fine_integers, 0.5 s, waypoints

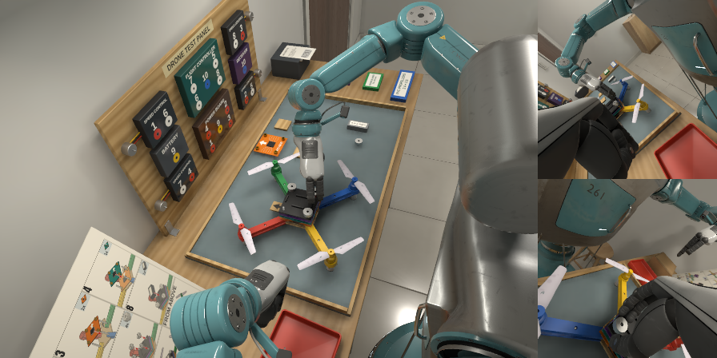R 462 -121 103, 0 -1 -100, -40 92 -1, 29, tips 15 25 124, 24 69 125, 6 69 126. L 396 194 182, 0 0 -100, -8 100 0, 0, tips 21 -44 80, 17 -47 124, 6 -43 74. Base. Camera 234 378 778, 38 -54 -75, -88 -47 -11
46241,-12059,10262,6375,-30713,127,2874,1532,2530,12386,2391,6883,12529,627,6926,12562,39630,19420,18237,-1332,31349,-36,0,2128,-4393,8044,1736,-4674,12417,589,-4327,7417,0,0,0

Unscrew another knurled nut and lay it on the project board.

46132,-11969,10277,-6461,-30737,34,2956,1539,2450,12484,2383,6865,12530,625,6934,12559,39624,19430,18239,-1310,31336,-44,0,2191,-4359,7983,1671,-4797,12494,587,-4327,7407,1,1,0
